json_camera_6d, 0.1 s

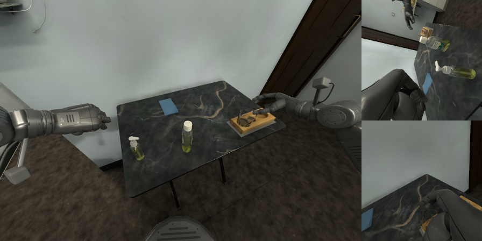R 322 -61 514, -74 18 65, 39 -66 64, 71, tips 15 5 124, 24 89 126, 6 93 125, -10 40 66, -22 39 60. L -267 22 416, -7 15 99, -95 30 -12, 0, tips 21 -44 80, 17 -48 125, 6 -44 74, -10 -40 66, -22 -39 60. Base. Head -3 37. Camera 511, 1 -69 -72
{"right": {"position": [0.322, -0.061, 0.514], "rotation": [-0.543, -0.729, -0.418, 0.394, -0.660, 0.639], "gripper": 0.071, "thumb": [0.015, 0.005, 0.124], "index": [0.024, 0.089, 0.126], "middle": [0.006, 0.093, 0.125], "ring": [-0.010, 0.040, 0.066], "little": [-0.022, 0.039, 0.060]}, "left": {"position": [-0.267, 0.022, 0.416], "rotation": [0.314, 0.941, -0.123, -0.947, 0.300, -0.116], "gripper": 0.000, "thumb": [0.021, -0.044, 0.080], "index": [0.017, -0.048, 0.125], "middle": [0.006, -0.044, 0.074], "ring": [-0.010, -0.040, 0.066], "little": [-0.022, -0.039, 0.060]}, "base": [0.000, 0.000, 0.000], "head": [-0.047, 0.637]}

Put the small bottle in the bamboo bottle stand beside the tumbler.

{"right": {"position": [0.265, -0.059, 0.492], "rotation": [-0.598, -0.692, -0.405, 0.338, -0.676, 0.655], "gripper": 0.065, "thumb": [0.015, 0.008, 0.124], "index": [0.024, 0.086, 0.126], "middle": [0.006, 0.088, 0.125], "ring": [-0.011, 0.040, 0.067], "little": [-0.021, 0.039, 0.059]}, "left": {"position": [-0.267, 0.022, 0.416], "rotation": [0.314, 0.941, -0.124, -0.947, 0.300, -0.116], "gripper": 0.000, "thumb": [0.022, -0.044, 0.081], "index": [0.017, -0.048, 0.125], "middle": [0.006, -0.043, 0.075], "ring": [-0.010, -0.040, 0.066], "little": [-0.022, -0.039, 0.060]}, "base": [0.000, 0.000, 0.000], "head": [-0.048, 0.637]}
